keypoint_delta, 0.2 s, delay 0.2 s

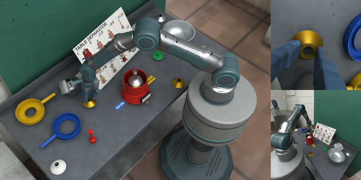R -274 1383 893, -18 98 -12, -81 -22 -55, 32. Base. Camera 1442, 0 82 57, 100 0 0

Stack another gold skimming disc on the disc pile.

R559430518497500497505502502 B500500500
